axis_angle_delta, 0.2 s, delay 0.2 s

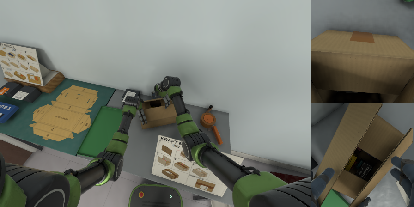R 672 1 187, 0 0 -100, -60 -80 0, 101, tips 0 -60 145, 12 59 146, -12 59 146. L 640 124 97, 6 -25 -97, 96 26 0, 126, tips 0 104 126, 12 -103 128, -12 -103 128. Base. Camera 106 5 936, 59 3 -81, 6 -100 0

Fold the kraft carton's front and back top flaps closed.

right position: 0.1 0.0 -5.5; rotation: 0.02 0.15 -0.99 3.0; gripper: 9.2; thumb: 0.0 0.0 0.0; index: 0.0 0.0 0.0; middle: 0.0 0.0 0.0
left position: -0.1 -0.1 -0.6; rotation: 0.33 -0.81 0.50 0.4; thumb: 0.0 0.1 -0.2; index: 0.0 0.2 0.1; middle: 0.0 0.0 0.1
base: 0.0 0.0 0.0
